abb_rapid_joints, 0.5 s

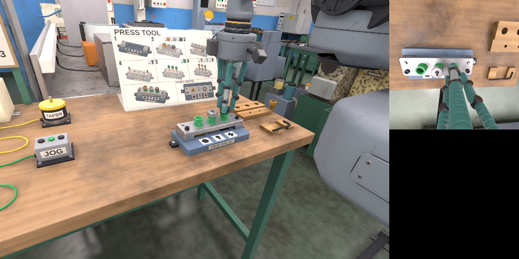R joints -33 44 32 126 -7 25 -61, 489 31 98, 1 0 -100, 71 -71 1, 28. Torso joints 843. Camera 49 396 335, 74 -45 -50, -48 -87 7
MoveAbsJ [-33.5,43.9,31.8,126.1,-6.9,25.1,-61.4], vmax, fine, tool0;
g_MoveTo 28.1;
Set_torso [842.9];

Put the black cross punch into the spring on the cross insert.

MoveAbsJ [-33.6,44.0,32.9,126.1,-6.6,23.9,-61.1], vmax, fine, tool0;
g_MoveTo 20.2;
